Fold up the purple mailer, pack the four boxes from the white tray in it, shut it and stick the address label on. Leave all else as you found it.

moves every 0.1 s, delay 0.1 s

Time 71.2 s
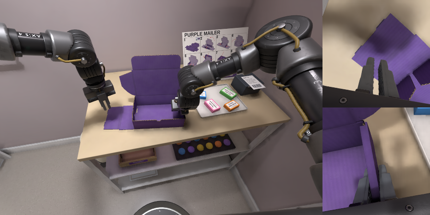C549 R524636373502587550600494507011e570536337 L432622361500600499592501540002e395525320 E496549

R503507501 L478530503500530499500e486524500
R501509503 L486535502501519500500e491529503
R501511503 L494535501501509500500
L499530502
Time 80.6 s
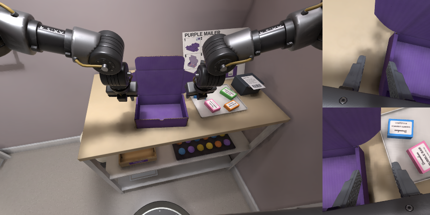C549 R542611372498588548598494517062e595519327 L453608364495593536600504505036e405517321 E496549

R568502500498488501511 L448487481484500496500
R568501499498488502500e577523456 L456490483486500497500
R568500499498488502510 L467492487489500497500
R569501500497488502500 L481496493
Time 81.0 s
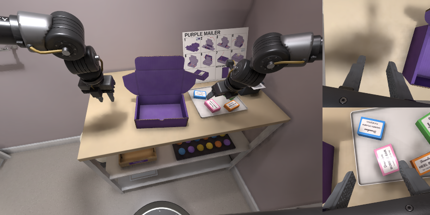C549 R564611372490589545595496530080e617524316 L437604358499598521600500505036e391516314 E496549

R568503501497488501509
R563508501498489501500e536523463
R555514501498490501500e527524471
R536523501499493501500e514522486
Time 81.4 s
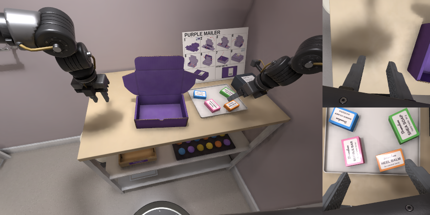C549 R589613372481590540590499545093e636532299 L434603357500599517600499505036e386516312 E496549

R518528502e505515496
R504522502500499499500e500509503 Le502496499
hold
hold
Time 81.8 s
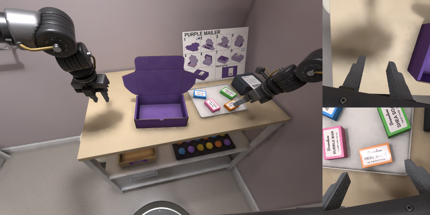C549 R596622373479590538587499549093e640539296 L434603357500599517600500505036e387515311 E496549

hold
hold
R500500500
L500500500
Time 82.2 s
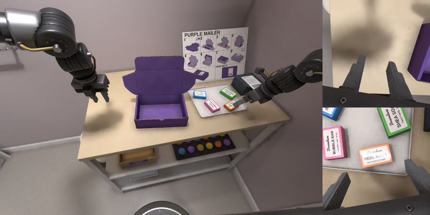C549 R596622373480590538587499549093e640539296 L434603357500599517600500505036e387515312 E496549

R500499500 L500499499
hold
hold
hold
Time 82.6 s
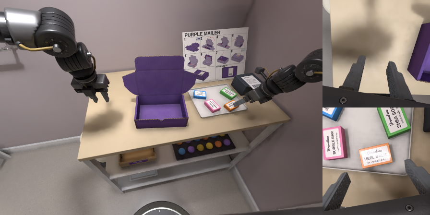C549 R596621373480590538587499549093e640539296 L434603356500599517600500505036e387515311 E496549

hold
R498512502
R497523505500500500503
R496531508
R495530510
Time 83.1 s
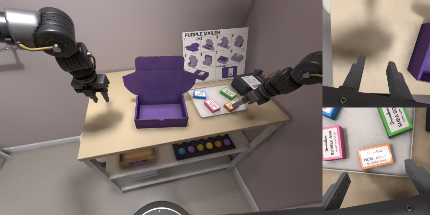C549 R596625374480590538587499549093e639541298 L434603356500598517600499505036e387515312 E496549

R495525509
R496518507500500500460
R498510504501500500460
R499505502501500500460
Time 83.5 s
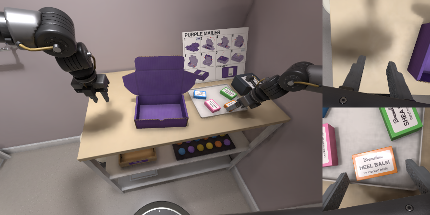C549 R594636377480590537587500549096e636546303 L434603356500599517600499505036e387515311 E496549

hold
R500499500
R499497500500500500460
R499493500500500500460
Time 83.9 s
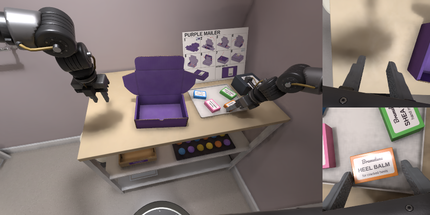C549 R594636378480590538587499549070e636546303 L434603356500599517600499505036e387515311 E496549

R500486500500500500490
R500479500500500500490
R500470500500500500490e502482495
R499467499
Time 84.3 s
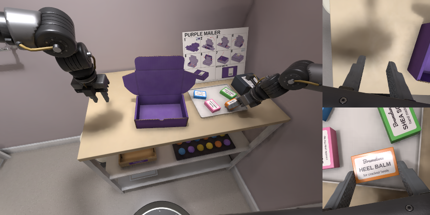C549 R594631378480590538587499549069e636542302 L434603356500599517600500505036e387515311 E496549

R500475500
hold
hold
R500500500
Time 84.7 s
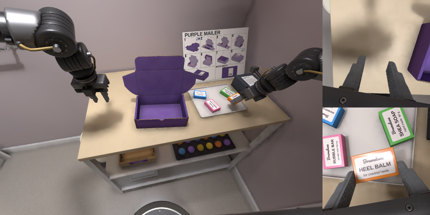C549 R594623378480590538587499549069e637539301 L434603356500599517600499505036e387515312 E496549

hold
hold
hold
hold
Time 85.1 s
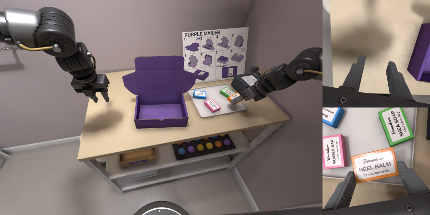C549 R594623378480590538587499549069e637539301 L434603356500599517600499505036e387515311 E496549

hold
R493480498500502501500
R482462495500505501500
R463462490500509501500
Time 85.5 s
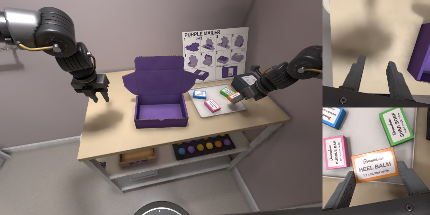C549 R591617377480590539589500546069e636536300 L434603356500599517600500505036e387515311 E496549

R446478485499514500500
R435491483499516501500e469483531
R432495483499517501500e460481537
R433496482499518502500e450480540
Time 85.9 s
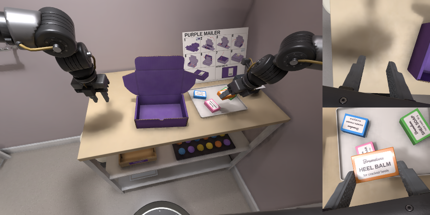C549 R569611371487590542596501528069e626529310 L434603356500599517600500505036e387515311 E496549

R433496481500518502500e441479541
R433496481500518501500
R433496483500516501500
R432497489499513501500
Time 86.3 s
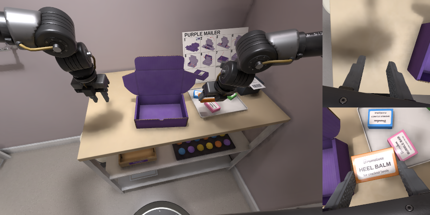C549 R544609365495590544600503505069e601522325 L434603356500599517600500505036e387515311 E496549

R431499496499509500500
R431501505500504499500e422495519
R432502511500499499500e428500513
R431502515500496499500e432503508
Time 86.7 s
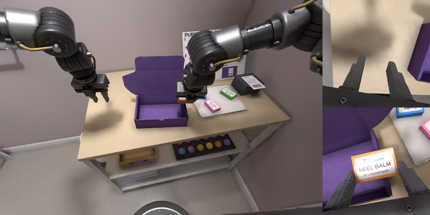C549 R517609365499590543600502498069e572519333 L434603356500599517600500505036e387515311 E496549

R432502515500496499500
R432505515501496499500
R436512514501496499500
R452530511501497499500
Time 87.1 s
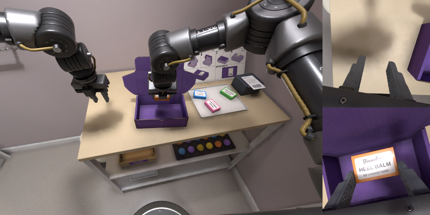C549 R491612371499590543600500504069e547524334 L434603356500599517600500505036e387515311 E496549

R472548507
R489555504
R498552502
R502540501e494525502
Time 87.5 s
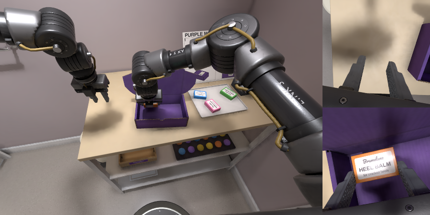C549 R483628373499590543600499505069e538535335 L434603356500599517600499505036e387515311 E496549

R502529499e497517501
R501515500e499511501
Re501507501
hold
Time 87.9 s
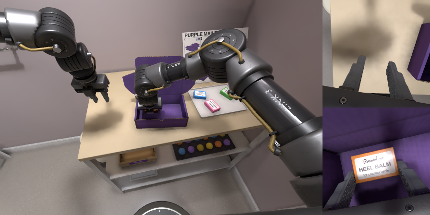C549 R484637373499590544600499505069e536543336 L434603357500598517600499505036e387515312 E496549

hold
hold
R501505500499500500514
R501505500499500500510
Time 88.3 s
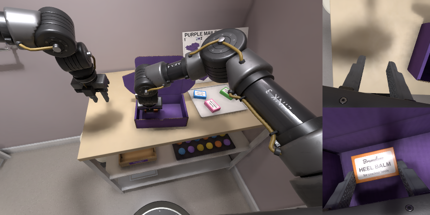C549 R484637373499590544600499505071e536543336 L434603356500598517600499505036e387515312 E496549

hold
hold
hold
hold
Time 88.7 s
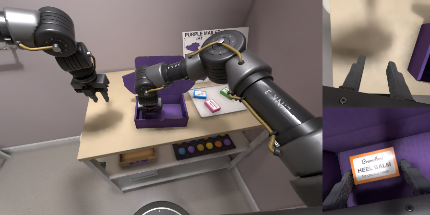C549 R484638373499590543600499505079e536543335 L434603356500599517600499505036e387514311 E496549

R501491499
R500478499
R500460498
R501445496
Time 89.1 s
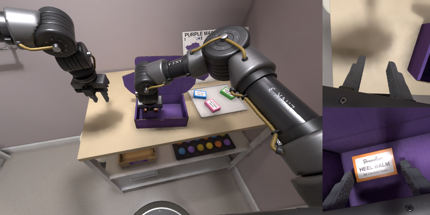C549 R484631372498590543600499505079e537538335 L434603356500599517600499505036e387514311 E496549

R514442493498501500507e519456496
R535452490495503500500e537459498
R556469487492505501515
R569484485489506502500
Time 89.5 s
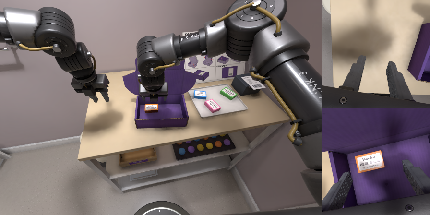C549 R495612369499592539600500502094e550523335 L434603356500599517600499505036e387515312 E496549

R575494485488506501508
R576498485488506501500
R574499492490509501504e567497491
R574500504494515499500e555491487
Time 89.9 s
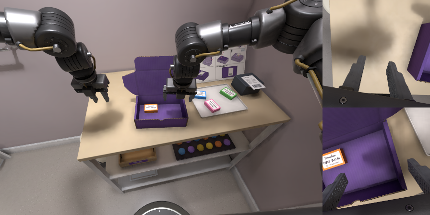C549 R519610364500596527600502495106e571522334 L434603356500599517600499505036e387515311 E496549

R572502519499520498500e538492488
R570504533503525496500e527497491
R567505541505527495500
R565505544507528494500
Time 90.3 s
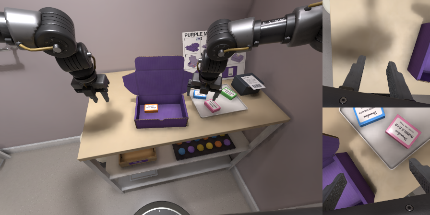C549 R549611375511596525593499463106e590520330 L434603356500599517600499505036e387515311 E496549

R565504544507528494500
R565504543508528494500
R563506541507527495500
R560511539507525495500
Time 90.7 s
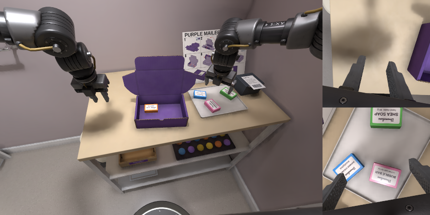C549 R574613391527592527574498432106e591525331 L434603356500598517600499505036e387515311 E496549

R548520531506520496500
R531529520504512497500
R514528510502505498500
R504516503
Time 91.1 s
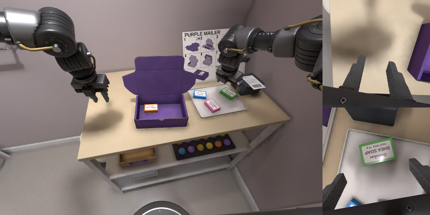C549 R588622399536590525559499419106e589535333 L434603356500599517600500505036e387515311 E496549

hold
R499500499
R500500500
R501502501
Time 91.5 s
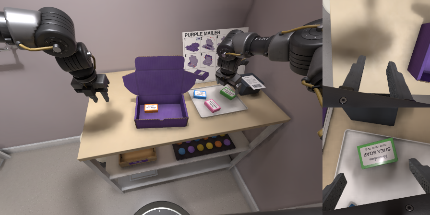C549 R588623400536590525559499419106e589536334 L434603356500599517600499505036e387515311 E496549

R505511502
R509521502500499500500
R512528503e506524501
R512528505e506526500
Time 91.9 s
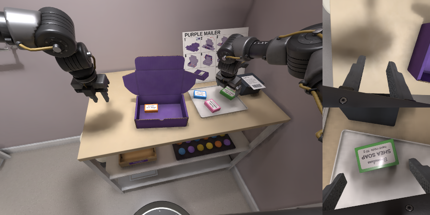C549 R591630401536590526560499420106e590541334 L434603356500599517600499505036e387515311 E496549

R510525505500499500500
R507519505500499500460
R503511503501500500460
R501505501501500500460
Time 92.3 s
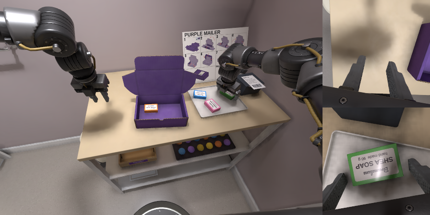C549 R594638402536590526560499420089e590548335 L434603356500599517600499505036e387514311 E496549

R501500501500500500460
R501498500500500500490
R500496500500500500490
R499493500500500500490
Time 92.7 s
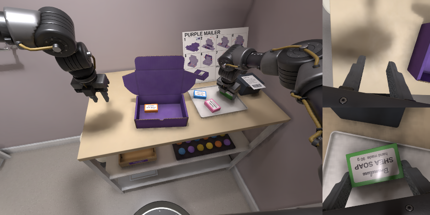C549 R594637402536590526560499420079e590548334 L434603356500599517600500505036e387514311 E496549

R499486500
R500478500
R500470500
R500467500
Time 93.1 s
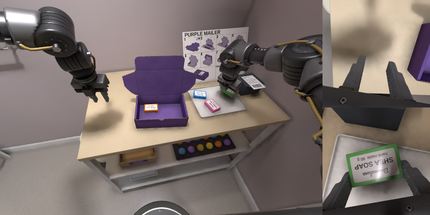C549 R594630403536590526560499420079e591543334 L434603356500599517600499505036e387514311 E496549

R500475499
hold
hold
R500500501
